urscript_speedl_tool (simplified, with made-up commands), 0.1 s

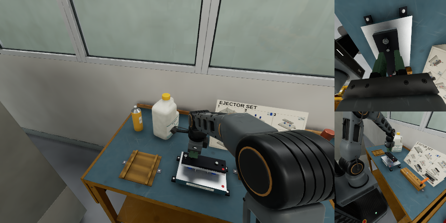R 119 536 420, 0 100 0, 26 0 97, 22. Base. Camera 687, 0 59 80, 100 0 0

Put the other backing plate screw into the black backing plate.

speedl(in_tool([-0.224, 0.021, 0.003, 0.00, 0.00, 0.00]), a=5)
rq_move(195)
set_base([0.000, 0.000, 0.00])
